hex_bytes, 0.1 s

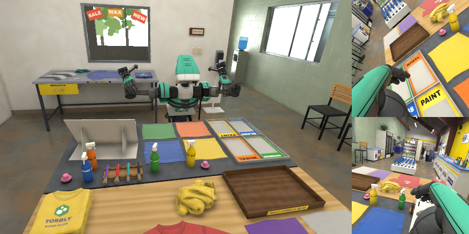R -257 438 1401, 56 78 -28, 7 -37 -93, 96, tips 15 -12 123, 21 106 124, 4 106 125, -13 107 122, -28 104 102. L 378 474 1541, 0 100 0, -21 0 98, 96, tips 15 12 123, 21 -106 124, 4 -106 125, -13 -107 122, -28 -104 102. Base. Camera 806, 2 41 91, 100 -4 0

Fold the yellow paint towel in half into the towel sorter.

85F8A38BE81E86379F000800800800800800800800800800800800800800800800800800800800800800000800800800800800800800800800800800800800800800800800800
